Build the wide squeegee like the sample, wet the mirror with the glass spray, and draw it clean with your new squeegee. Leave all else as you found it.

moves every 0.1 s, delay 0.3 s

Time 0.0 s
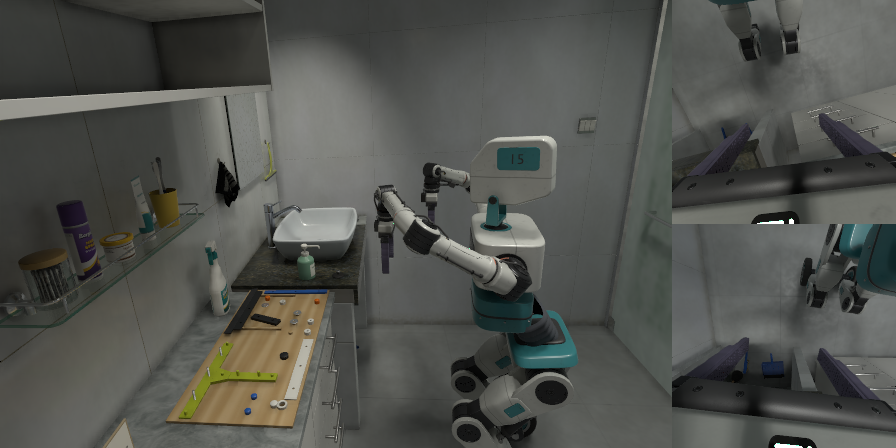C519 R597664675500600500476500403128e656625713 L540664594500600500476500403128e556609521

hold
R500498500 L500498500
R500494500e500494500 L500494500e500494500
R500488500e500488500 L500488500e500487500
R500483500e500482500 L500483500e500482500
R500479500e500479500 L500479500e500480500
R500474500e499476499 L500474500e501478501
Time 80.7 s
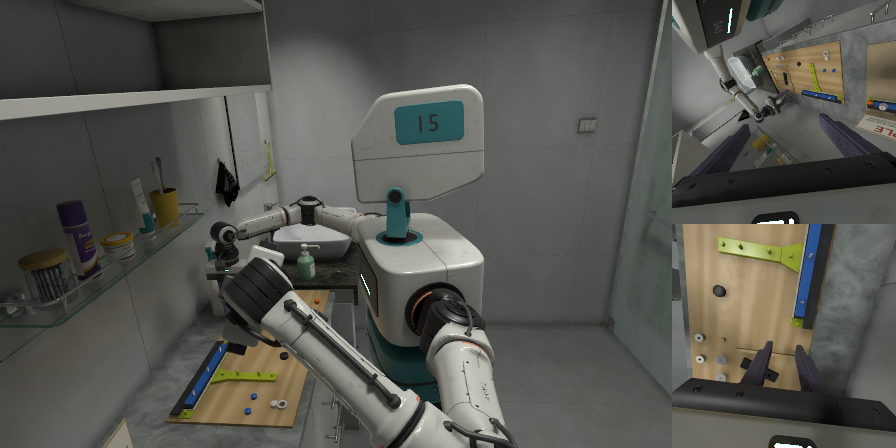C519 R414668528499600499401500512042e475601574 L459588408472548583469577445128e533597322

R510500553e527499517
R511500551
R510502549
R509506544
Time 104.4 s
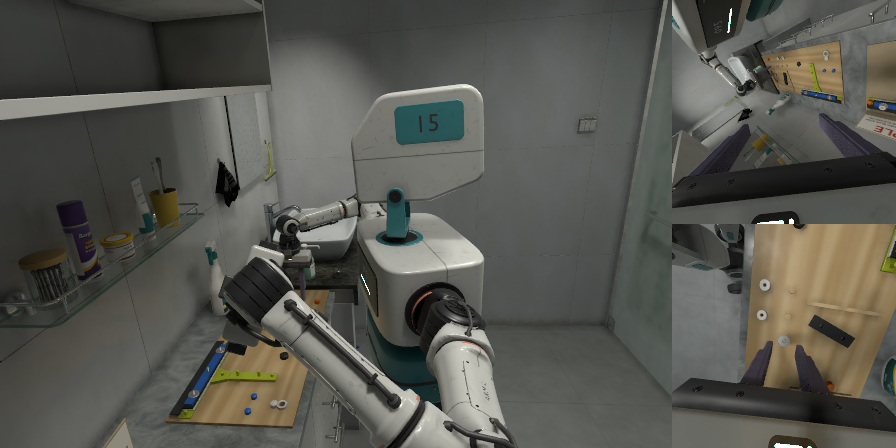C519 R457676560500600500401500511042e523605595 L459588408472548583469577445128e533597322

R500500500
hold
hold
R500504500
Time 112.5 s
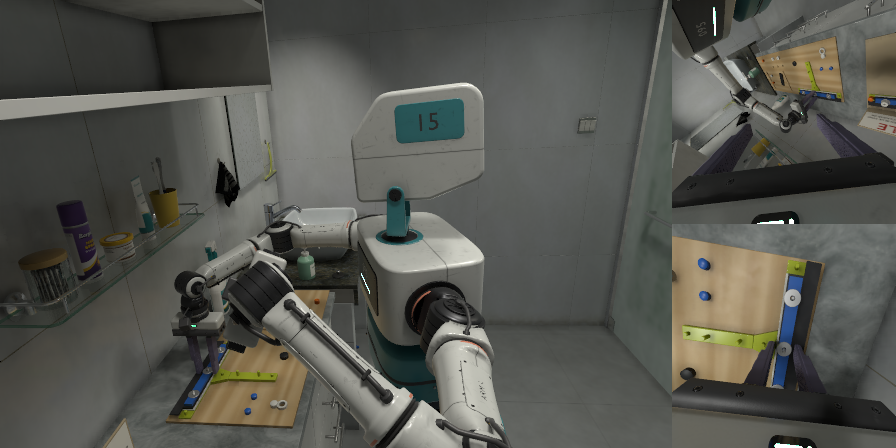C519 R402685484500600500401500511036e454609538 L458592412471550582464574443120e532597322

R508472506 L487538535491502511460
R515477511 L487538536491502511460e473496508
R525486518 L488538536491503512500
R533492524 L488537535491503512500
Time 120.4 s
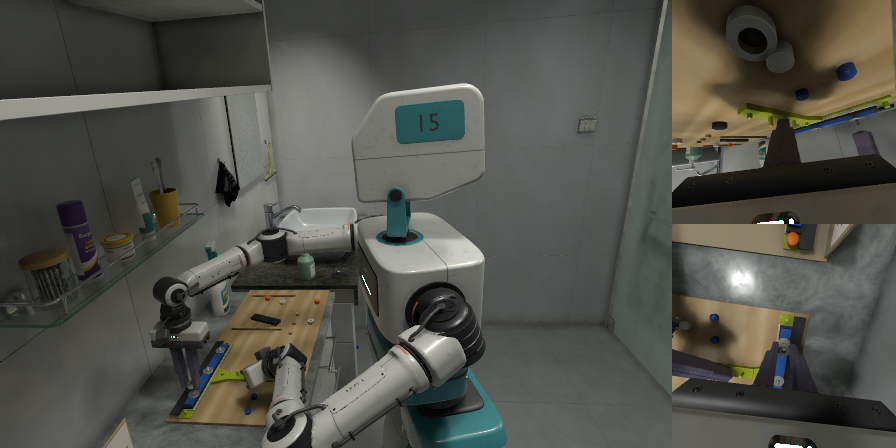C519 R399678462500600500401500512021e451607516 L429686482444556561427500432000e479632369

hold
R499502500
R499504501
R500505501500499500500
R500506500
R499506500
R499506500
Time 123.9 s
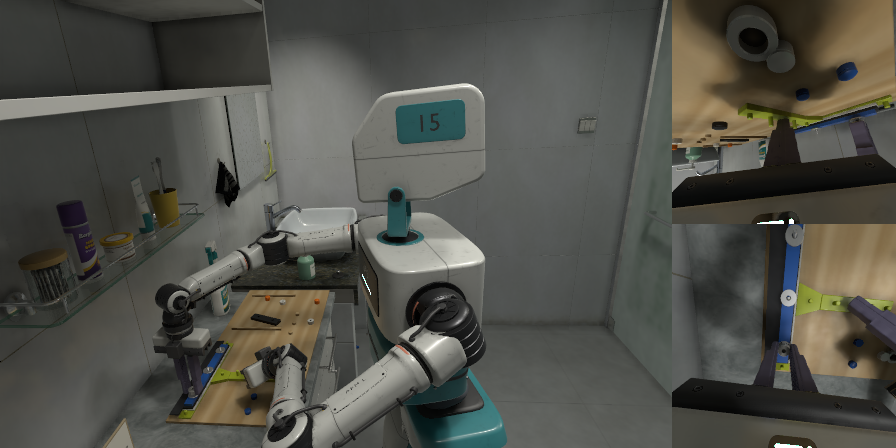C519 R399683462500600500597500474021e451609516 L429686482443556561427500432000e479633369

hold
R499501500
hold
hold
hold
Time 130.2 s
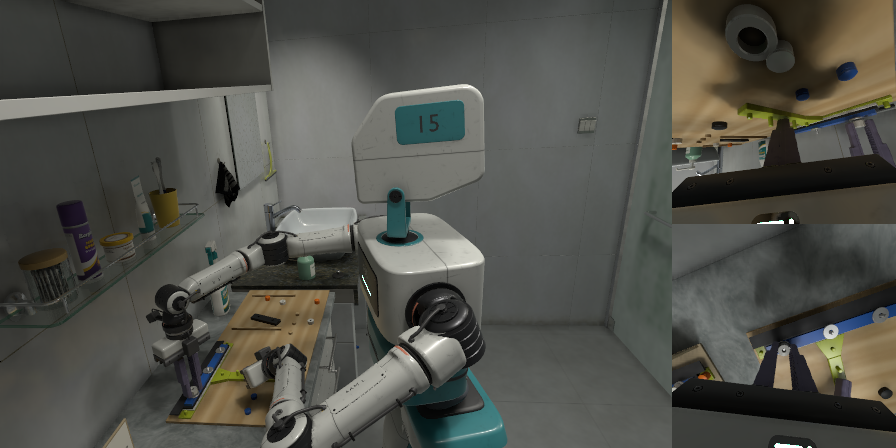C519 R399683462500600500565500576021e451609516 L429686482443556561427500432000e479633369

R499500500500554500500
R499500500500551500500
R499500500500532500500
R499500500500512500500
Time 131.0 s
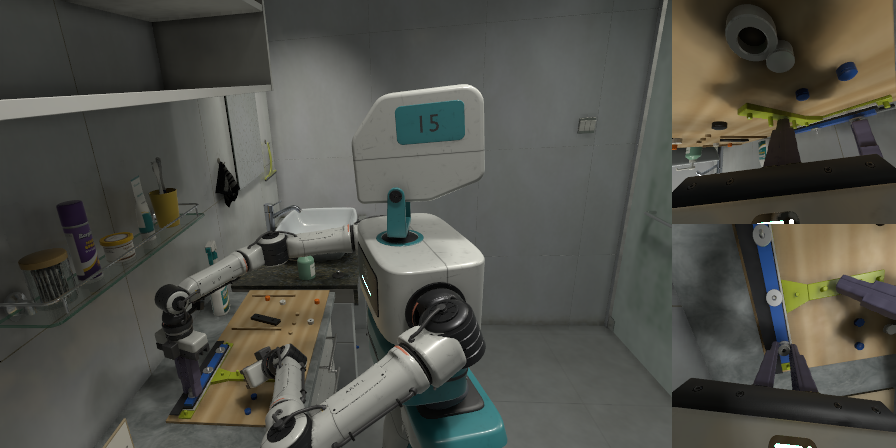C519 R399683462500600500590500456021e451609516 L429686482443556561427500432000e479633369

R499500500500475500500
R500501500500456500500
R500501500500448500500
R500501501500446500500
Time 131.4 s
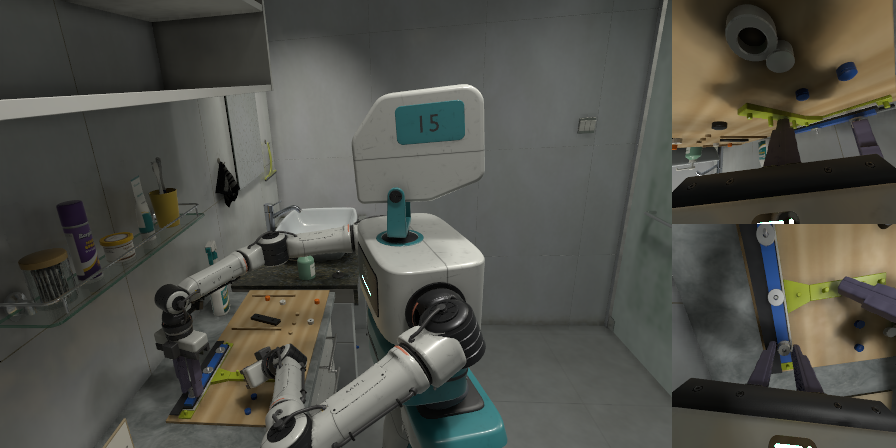C519 R399683462500600500593500464031e451609516 L429686482443556561427500432000e479633369

R500501501500446500500
R500501500500446500500
R499501499500445500500
R499500499500445500500
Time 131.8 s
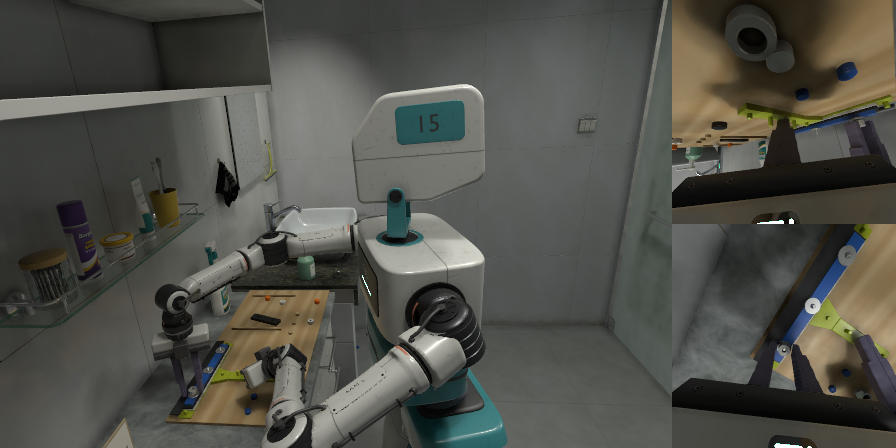C519 R399683462500600500592500540029e451609516 L429686482443556561427500432000e479633369

R500500500500446500500
R500500501500446500500
R499501501500445500500
R499501500500445500500
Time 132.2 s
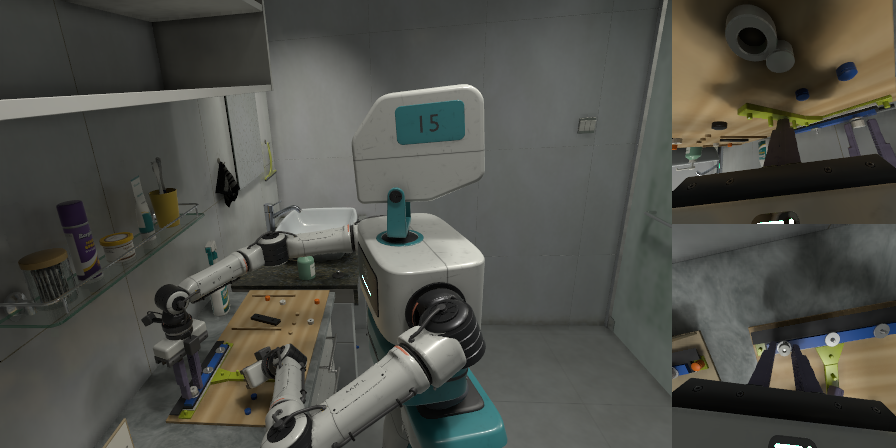C519 R399683462500600500534500594029e451610516 L429686482443556561427500432000e479633369

R499501499500446500500
R500500499500446500500
R500500500500446500500
R499500501500446500500
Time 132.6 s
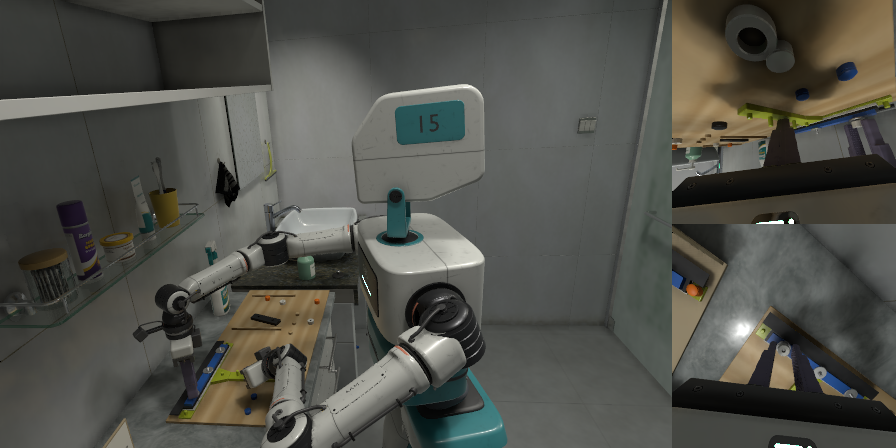C519 R399683462500600500463500593029e451610516 L429686482443556561427500432000e479633369

R499501500500445500500
R499501500500445500500
R500501500500446499500
R500500500501446499500
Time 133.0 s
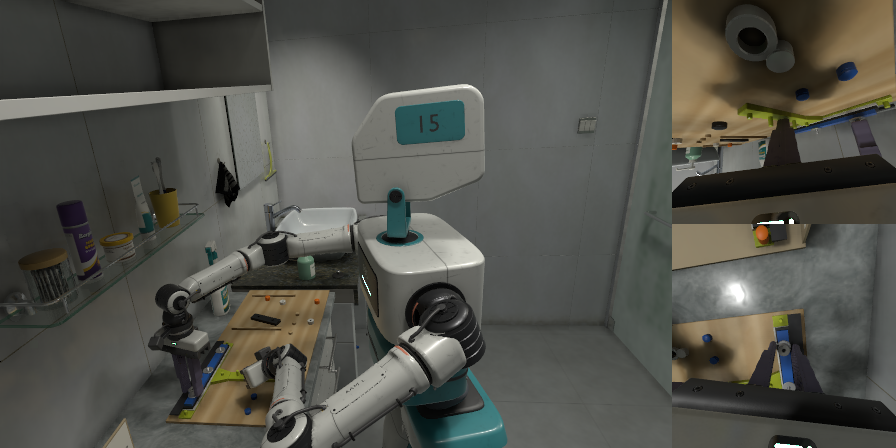C519 R399683462500600500404500528029e451610516 L429686482443556561427500432000e479633369

R500500500500445500500
R499500500500445500500
R499501501500446500500
R500501500500446500500
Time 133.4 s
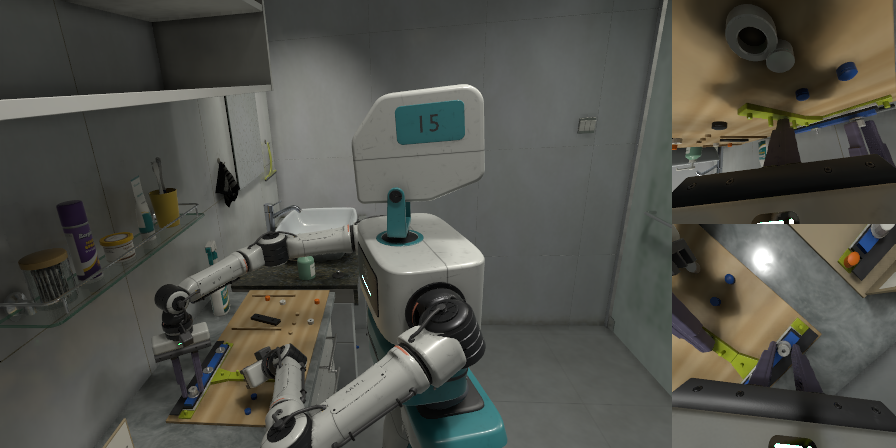C519 R399683462500600500409500458029e451610516 L429686482443556561427500432000e479633369

R499501500500446500500
R499500500500446500500
R500501500501445500500
R500501500501449500486
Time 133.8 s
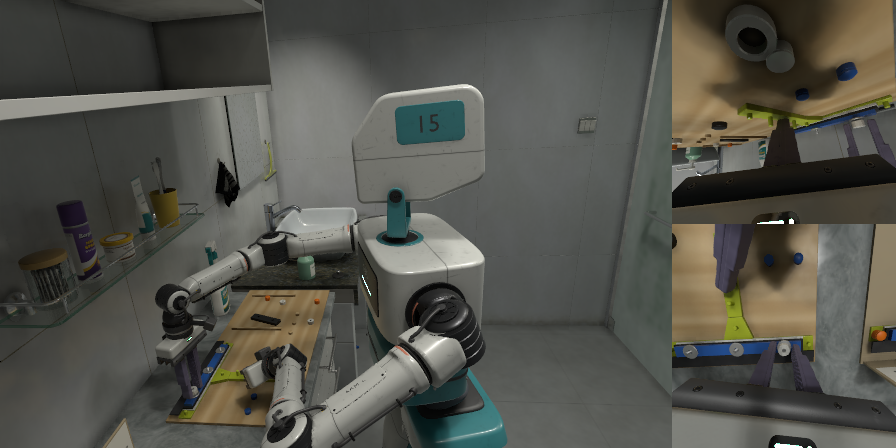C519 R399683462500600500479500402029e451610516 L429686482443556561427500432000e479633369

R499500500500467500500
R499500500500491500500
R499501500500520500500
R499501500500543500500
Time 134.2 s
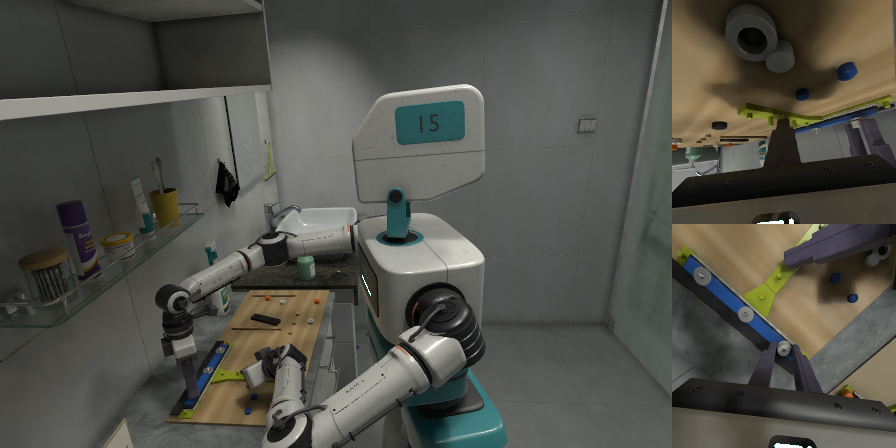C519 R399683462500600500552500415029e451610516 L429686482443556561427500432000e479633369

R499501500500553500500
R499501500500555500492
R500501500500555500500
R500501500500555500500
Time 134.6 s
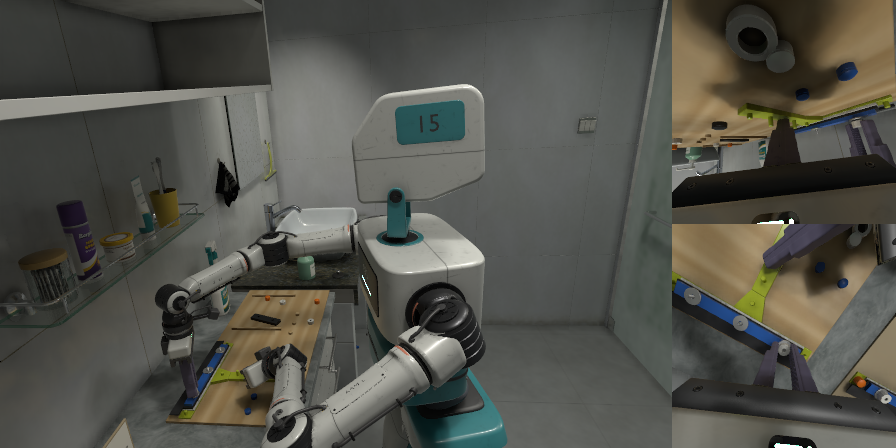C519 R399683462500600500517500401021e451610516 L429686482443556561427500432000e479633369

R499501500500555500500
R499501500500555500500
R499501500500554500500
R499501500500554500500
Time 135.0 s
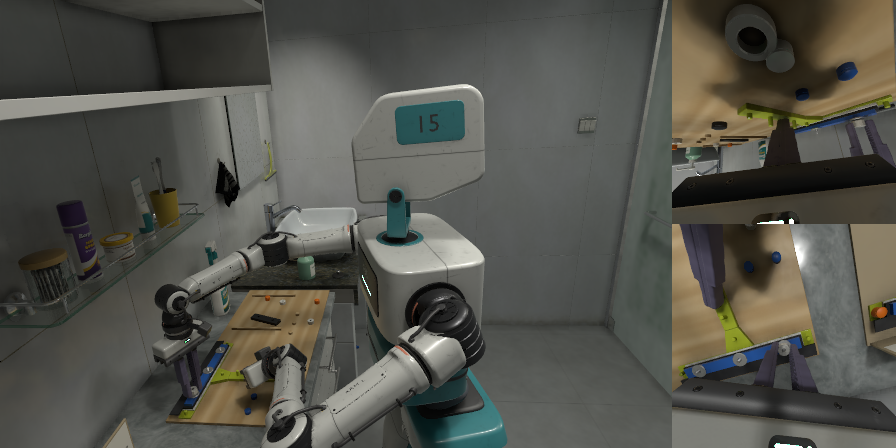C519 R399683462500600500439500421021e451610516 L429686482443556561427500432000e479633369

R499501500500555501500
R499501500500555501500
R499501500500555501500
R499501499500555501500
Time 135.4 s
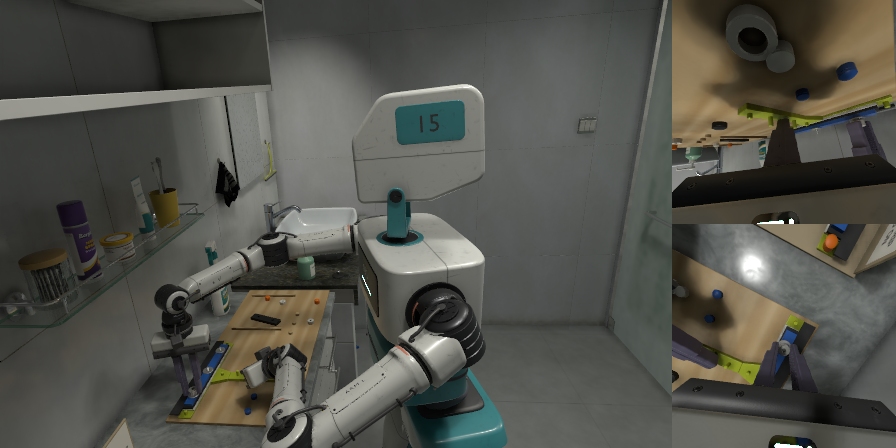C519 R399683462500600500400500491021e451610516 L429686482443556561427500432000e479633369

R499501500500555501500e500495501
R499501500500554501500
R499501500500554501500
R499501500500555501500
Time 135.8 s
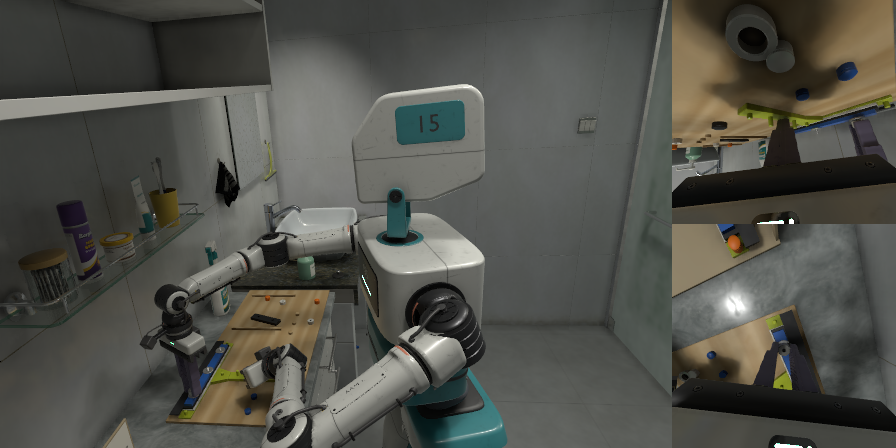C519 R399683462500600500426500567021e451610516 L429686482443556561427500432000e479633369

R499501500500555500500
R499501500500555500500
R499501500500555500500
R499501500500555500500
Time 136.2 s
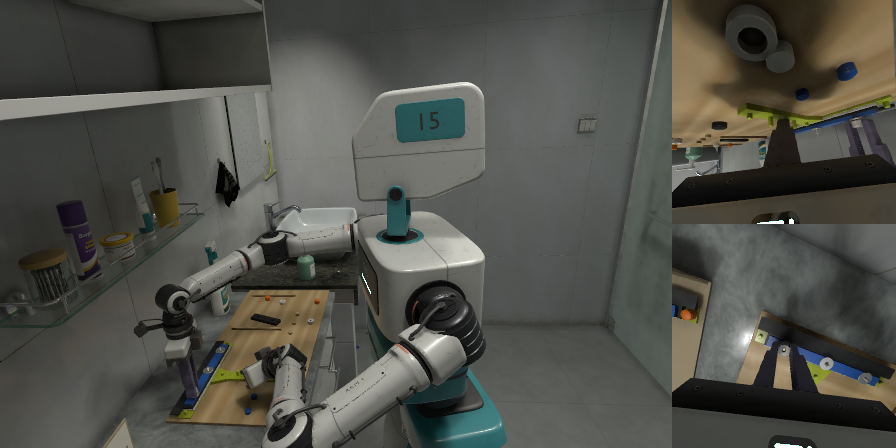C519 R399683462500600500498500600021e451609516 L429686482443556561427500432000e479632369

R499501500500555500500
R499501500500555500500
R499501500500555500500
R499501500500554500500
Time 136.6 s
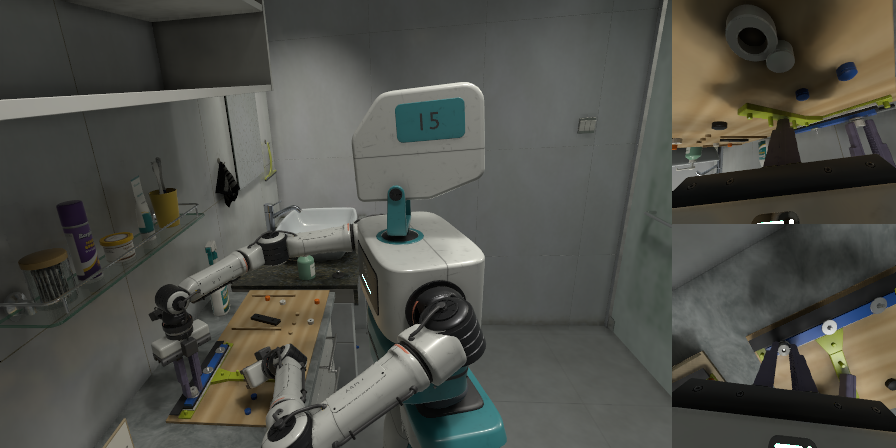C519 R399683462500600500572500569021e451609516 L429686482443556561427500432000e479632369

R499501500500554500500
R499501500500551500500
R499501500500532500500
R499501500500512500500
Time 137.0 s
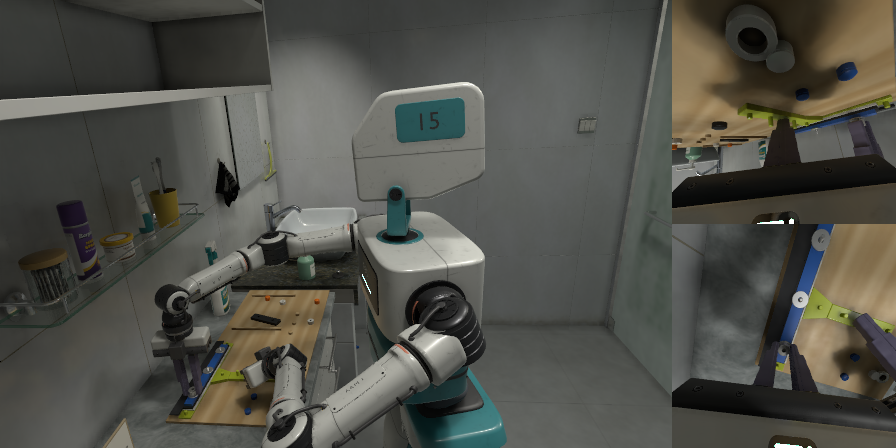C519 R399683462500600500600500495021e451609516 L429686482443556561427500432000e479632369

hold
hold
R499501500500499500510
R499501500500494500508
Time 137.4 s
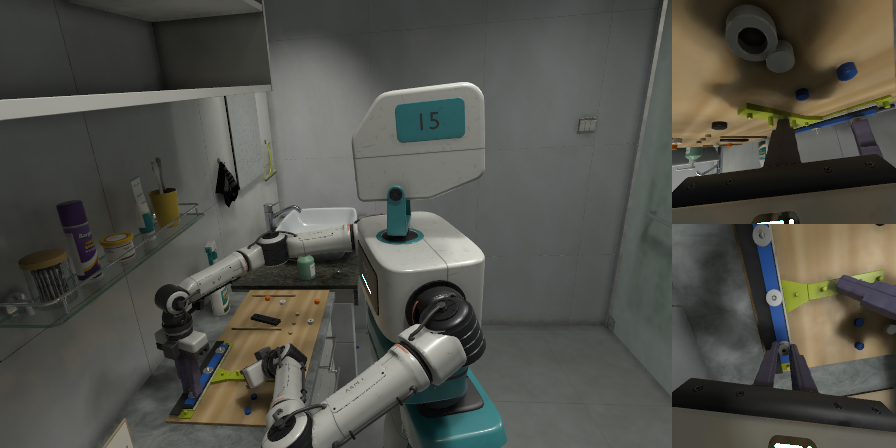C519 R399683462500600500590500457021e451609516 L429686482443556561427500432000e479632369

R499500500500475500500
R499500500500456500500
R499501500500448500500
R500501500500446500500
R500501500500446500500
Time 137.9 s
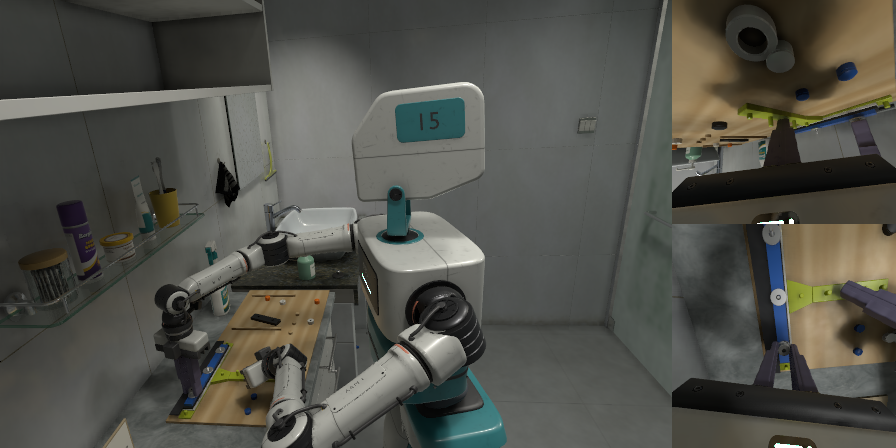C519 R399683462500600500596500472025e451609516 L429686482443556561427500432000e479632369

R499500500500446500500
R499500500500445500500
R500500500500445500500
R500501501500446500500
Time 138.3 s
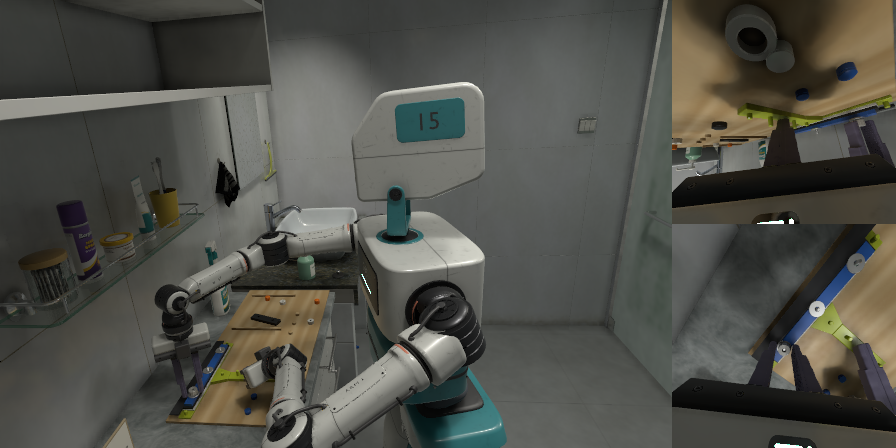C519 R399683462500600500587500549029e451609516 L429686482443556561427500432000e479632369

R499501501500446500500
R499501500500446500500
R499500500500446500500
R500500500500445500500
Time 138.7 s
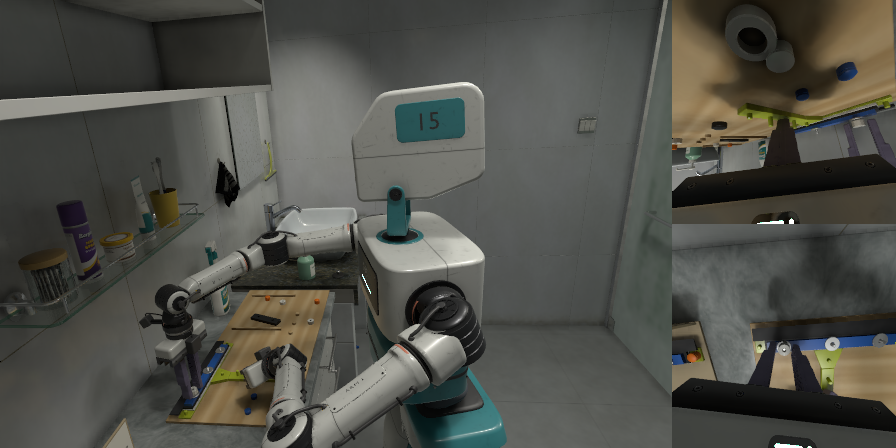C519 R399683462500600500524500597029e451609516 L429686482443556561427500432000e479632369

R499500500500445500500
R499501500500446500500
R500501500500446500500
R500501500500446499500
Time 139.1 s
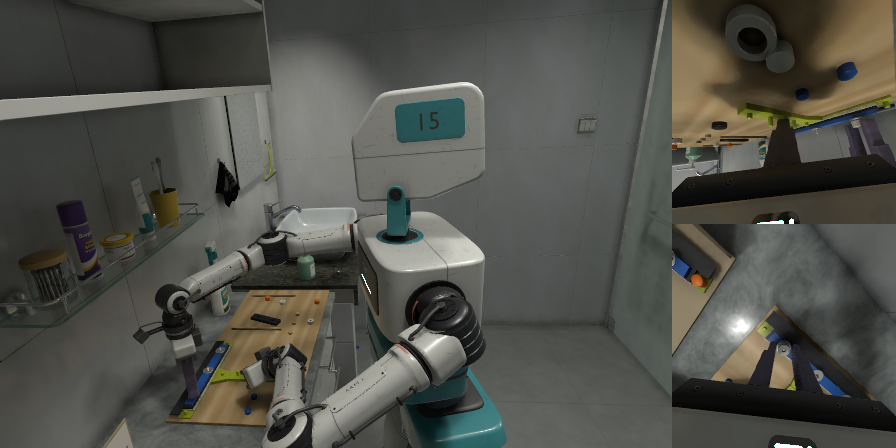C519 R399683462500600500445500584029e451609516 L429686482443556561427500432000e479632369

R499500500500446499500
R500500499500445500500
R500501500500445500500
R499501501500446500500
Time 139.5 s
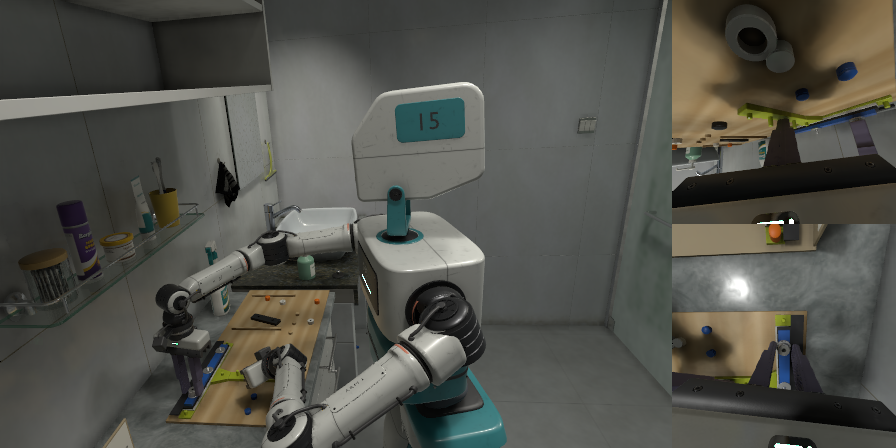C519 R399683462500600500402500517029e451609516 L429686482443556561427500432000e479632369

R499501500500446500500
R499500500500446500500
R500500500501446500500
R500500500501446500500
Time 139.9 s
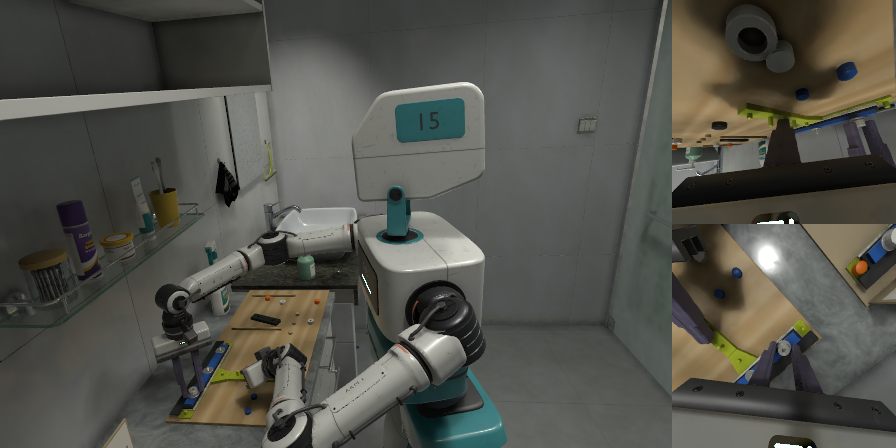C519 R399683462500600500414500448029e451609516 L429686482443556561427500432000e479632369

R499501500500445500500
R499501500500445500500
R499501500500449500486
R500500500500468500500
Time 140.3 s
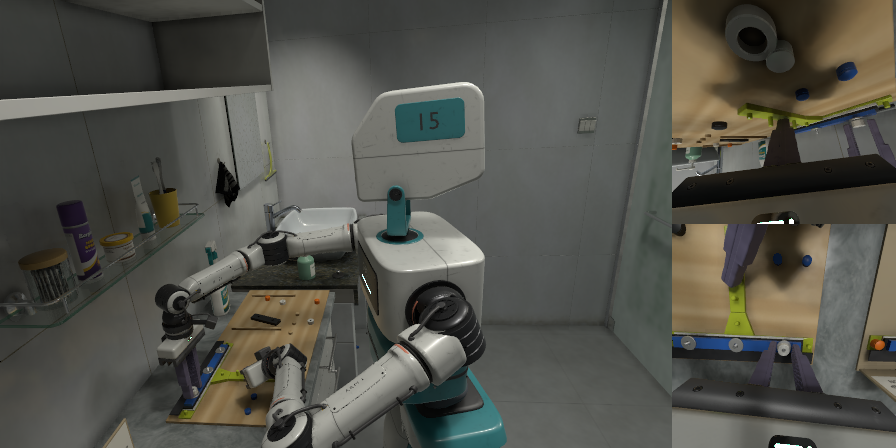C519 R399683462500600500489500401029e451609516 L429686482443556561427500432000e479632369

R500500500500491500500
R499501501500520500500
R499501500500543499500
R499501500500553500500
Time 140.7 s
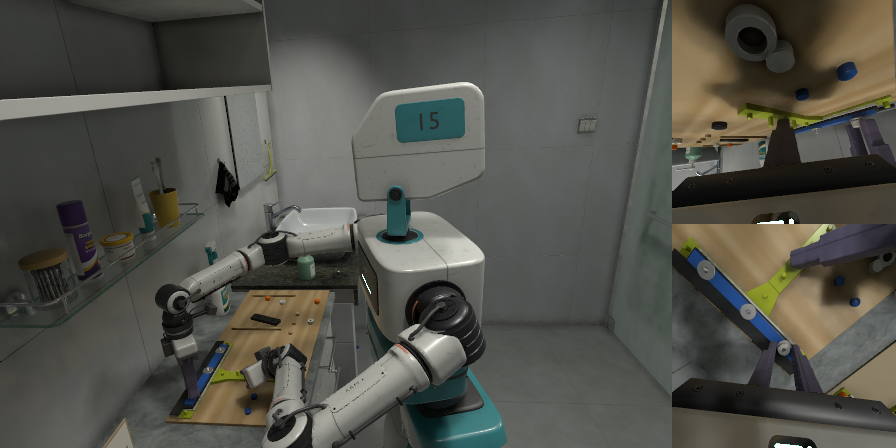C519 R399683462500600499554500416029e451609516 L429686482443556561427500432000e479632369

R499501500500555500492
R499501500500555500500
R499501500500555500500
R499501500500554500500
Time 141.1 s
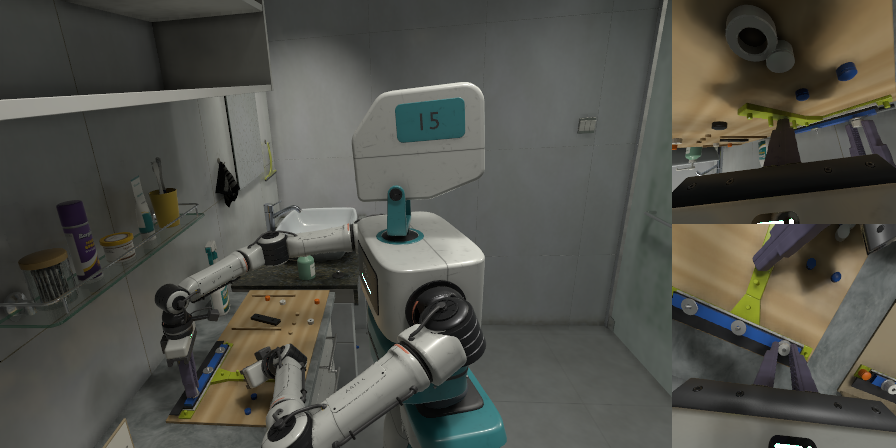C519 R399683462500600500506500400021e451609516 L429686482443556561427500432000e479632369

R499501500500554500500
R499501500500555500500
R499501500500555500500
R499501500500555500500
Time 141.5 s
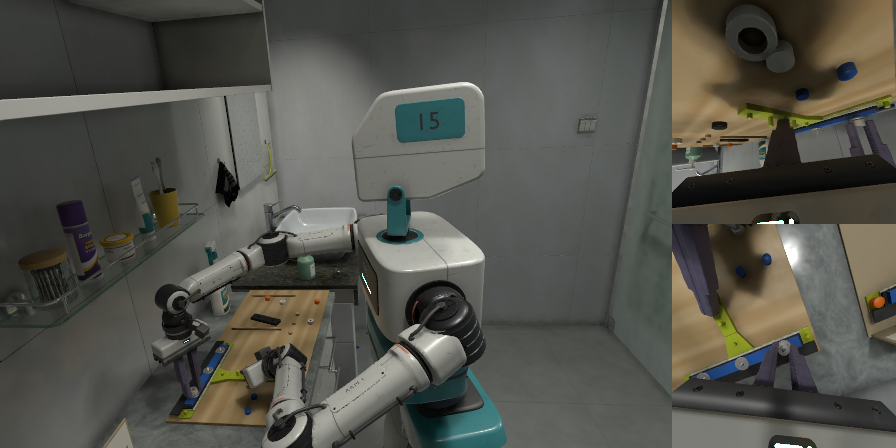C519 R399683462500600500439500421021e451609516 L429686482443556561427500432000e479632369

R499501500500555500500
R499501500500555501500
R499501500500555501500
R499501500500554500500
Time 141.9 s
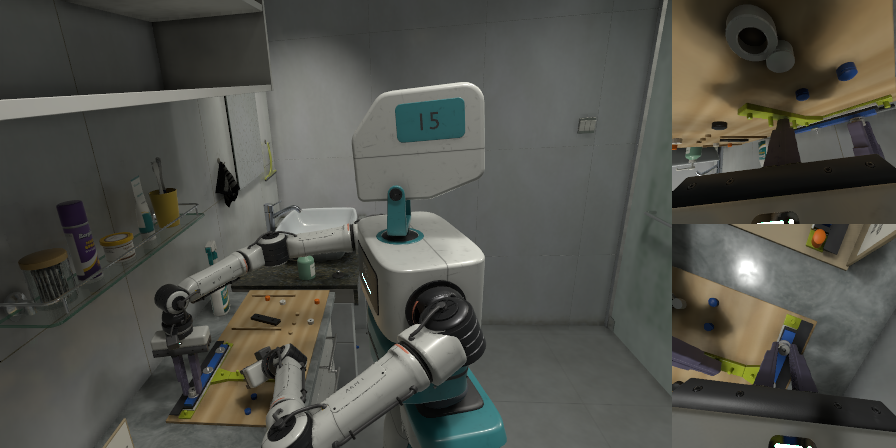C519 R399683462500600500400500501021e451610515 L429686482443556561427500432000e479632369

R499501500500554500500
R499501500500555501500
R499501500500555501500
R499501500500555500500
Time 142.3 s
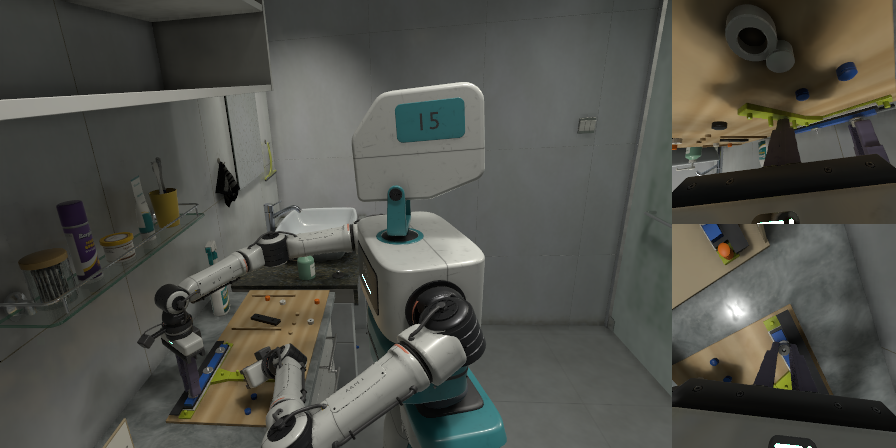C519 R399683462500600500426500567021e451610516 L429686482443556561427500432000e479632369

R499501500500555500500
R499501500500555500500
R499501500500555500500e500498500
R499501500500555500500
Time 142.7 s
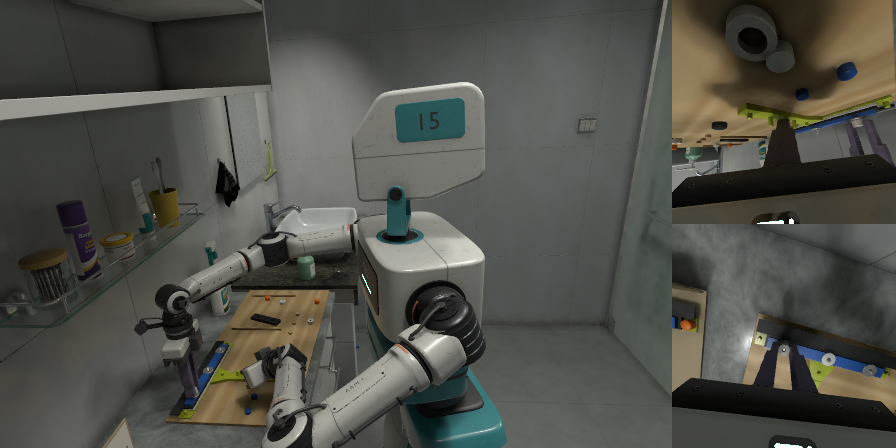C519 R399683462500600500509500600021e451610516 L429686482443556561427500432000e479632369

R499501500500554500500
R499501500500554500500
R499501500500555500500
R499501500500555500500
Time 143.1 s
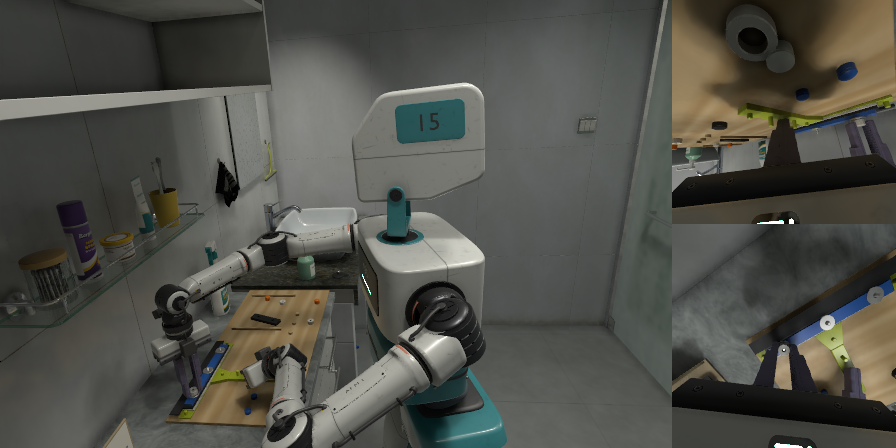C519 R399683462500600500572500569021e451610516 L429686482443556561427500432000e479633369

R499501500500551500500
R499501500500532500500
R499501500500512500500
hold
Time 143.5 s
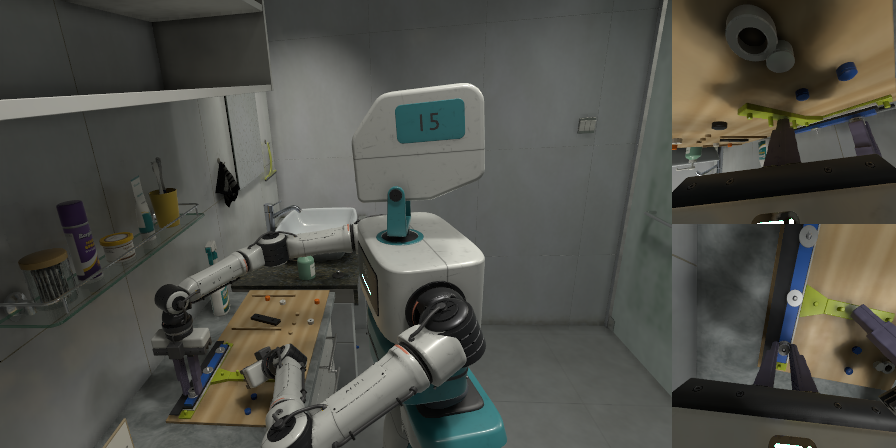C519 R399683462500600500599500484021e451610516 L429686482443556561427500432000e479633369

hold
R499501500500499500510
R499501500500494500509
R499501500500476500500
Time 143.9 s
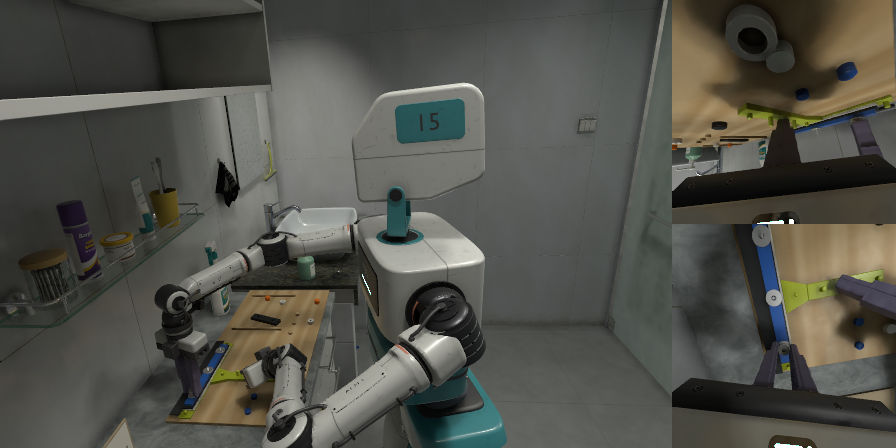C519 R399683462500600500590500456021e451610516 L429686482443556561427500432000e479633369

R499501500500457500500
R500501500500448500500
R500500500500446500500
R499500501500446500500
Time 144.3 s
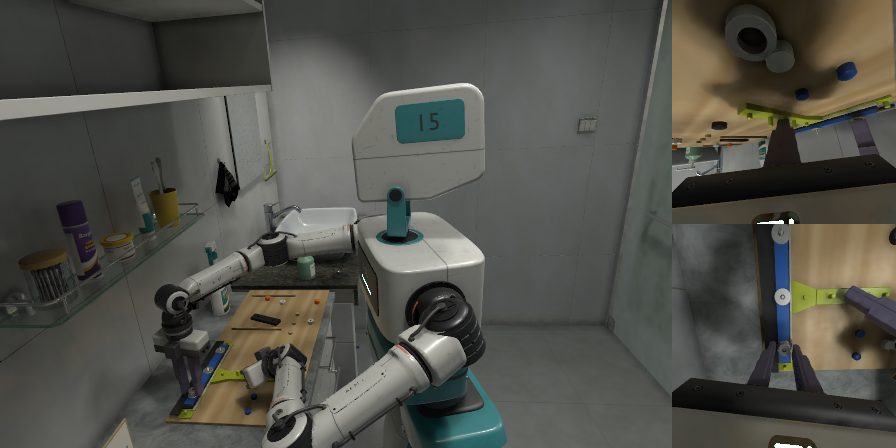C519 R399683462500600500596500471031e451610516 L429686482443556561427500432000e479633369

R499500501500446500500
R499501500500446500500
R500501500500446500500
R500501500500447500500
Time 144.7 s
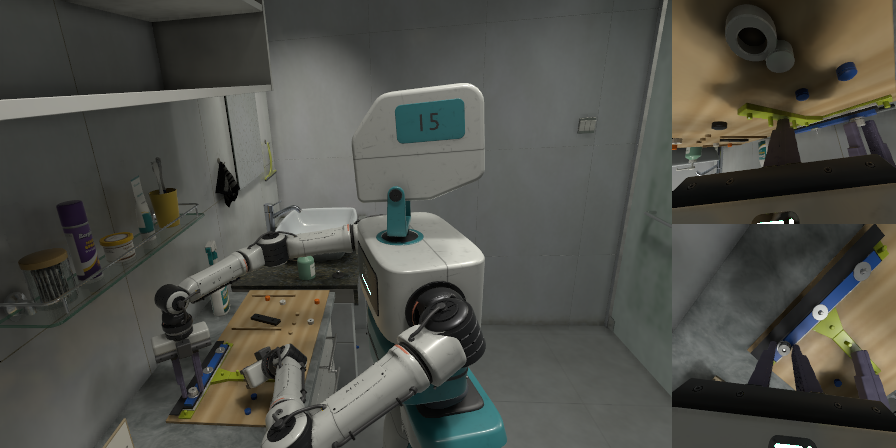C519 R399683462500600500588500548030e451610516 L429686482443556561427500432000e479633369

R499501500500447500500
R499500500500446500500
R500500500500446500500
R499500500500446500500
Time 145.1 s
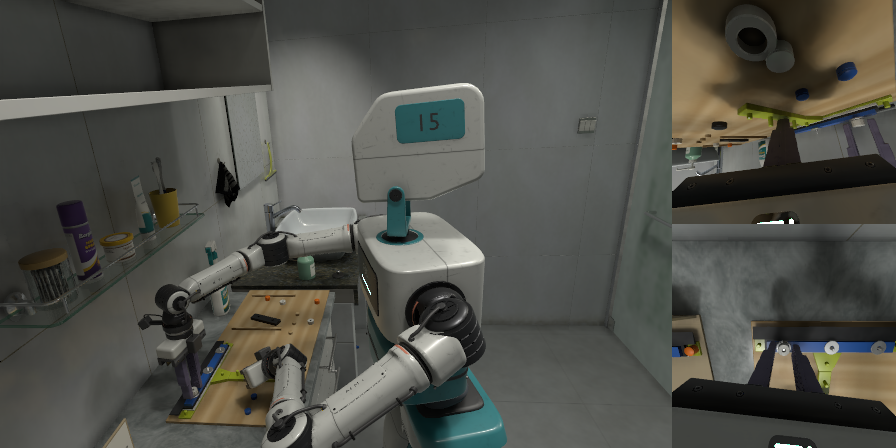C519 R399683462500600500516500599030e451610516 L429686482443556561427500432000e479633369

R499501500500446500500
R500501500500447500500
R500501500500447500500
R499500500500446499500
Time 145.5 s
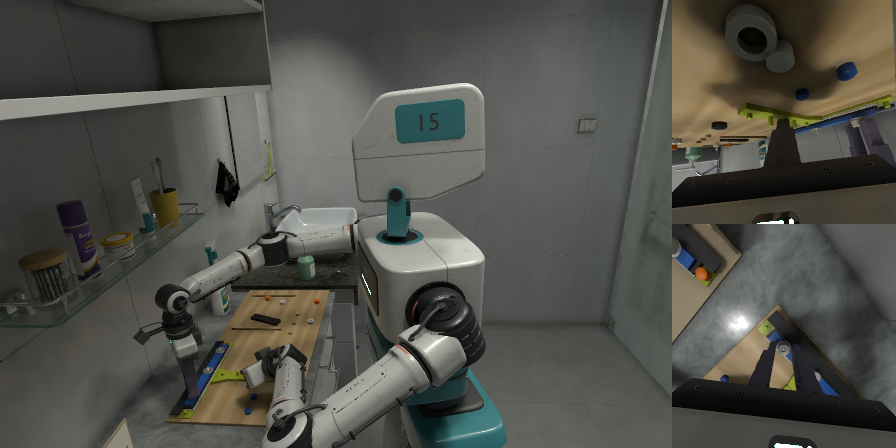C519 R399683462500600500439500579030e451610516 L429686482443556561427500432000e479633369

R499500500500446499500
R500500500500446500500
R500501500500446500500
R499501500500447500500
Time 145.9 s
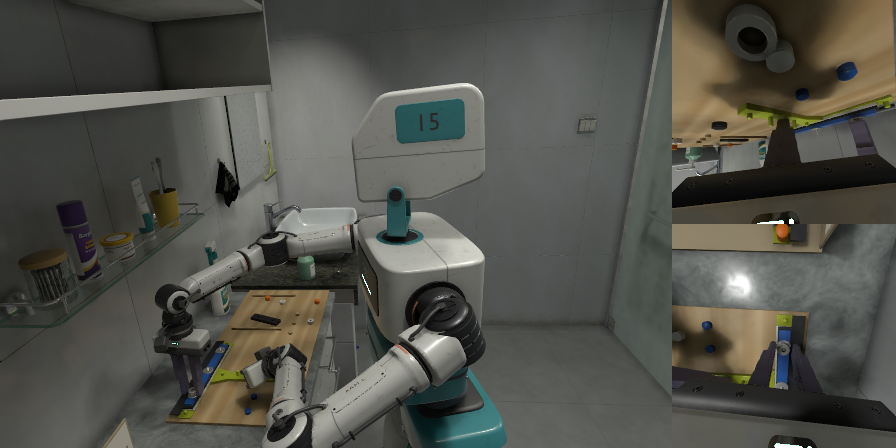C519 R399683462500600500402500521030e451610516 L429686482443556561427500432000e479633369

R499501500500447500500
R499500500500446500500
R500500500501446500500
R500500500501446500500
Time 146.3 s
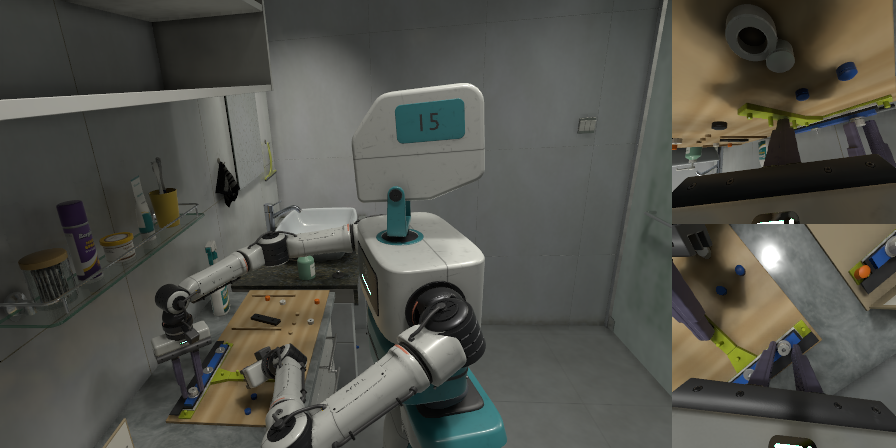C519 R399683462500600500417500444030e451610516 L429686482443556561427500432000e479633369

R500501500500446500500
R499501500500447500500
R499501500500450500480
R499501500500468500500
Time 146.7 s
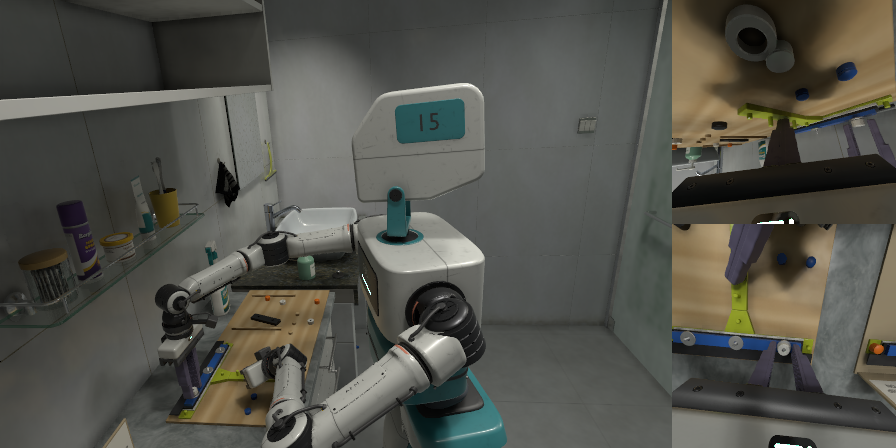C519 R399683462500600500494500400030e451610516 L429686482443556561427500432000e479633369

R500500500500491499500
R500500500500519499500
R500500500500542500500
R500500500500553500500
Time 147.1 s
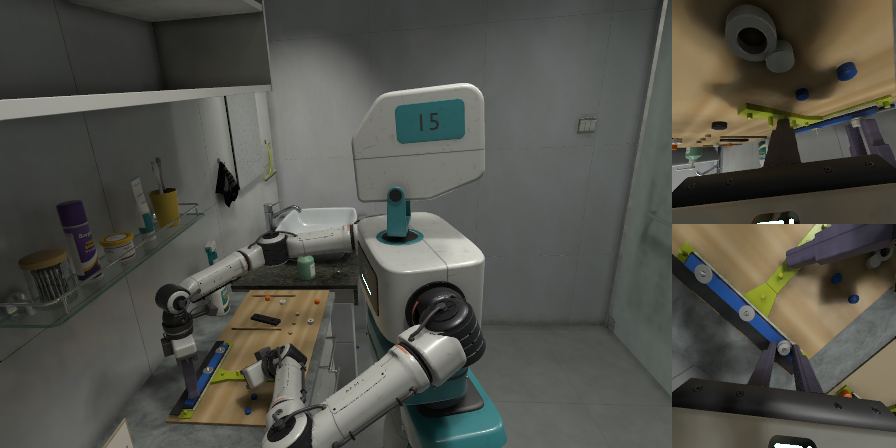C519 R399683462500600499549500413021e451610516 L429686482443556561427500432000e479633369

R500500500500554500500
R500500500500554500500
R500500500500554500500
R500500500500554500500
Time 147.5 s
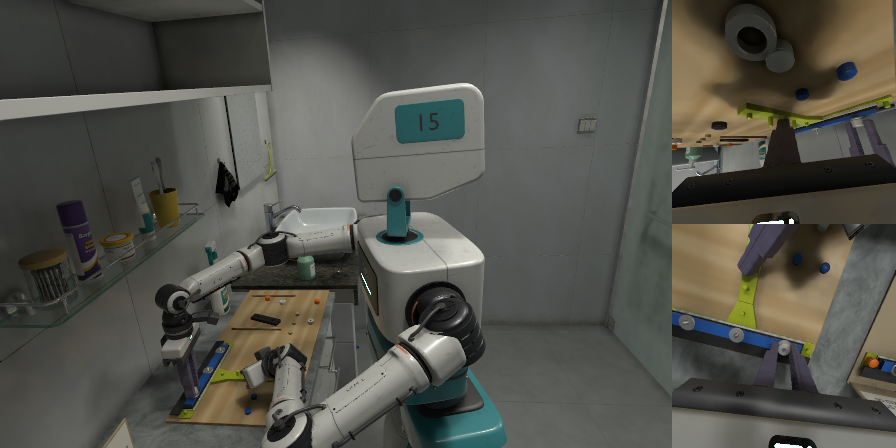C519 R399683462500600500490500401021e451610516 L429686482443556561427500432000e479633369

R500500500500554500500
R500500500499554500500
R499500500499554500500
R499500499500554500500
